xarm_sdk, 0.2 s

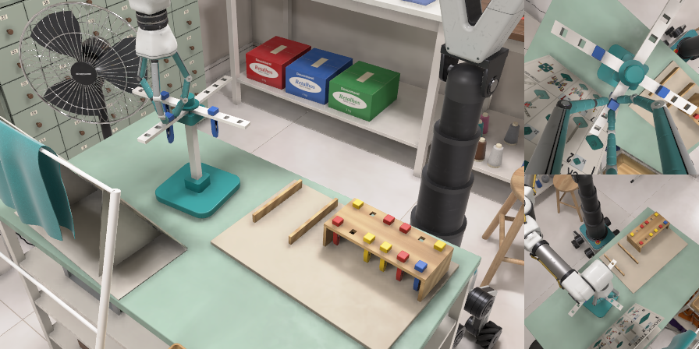R 688 -330 268, 0 0 -100, -27 96 0, 19, tips 0 -13 199, 15 10 200, -15 8 200. Base. Camera 1234 598 907, -52 -60 -61, -74 67 -2
arm.set_servo_cartesian([687.7, -330.3, 268.2, 180.0, 0.0, -164.2])
arm.set_gripper_position(95)
arm.move_thumb(0.0, -13.1, 199.3)
arm.move_index(15.3, 9.6, 200.1)
arm.move_middle(-15.0, 8.4, 200.2)
base.move(0.0, 0.0, 0.0)

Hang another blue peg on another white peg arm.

arm.set_servo_cartesian([686.0, -324.8, 289.8, 180.0, 0.0, -163.7])
arm.set_gripper_position(170)
arm.move_thumb(0.0, -24.2, 199.2)
arm.move_index(22.8, 13.6, 199.1)
arm.move_middle(-22.1, 13.0, 199.2)
base.move(0.1, -0.1, 0.0)
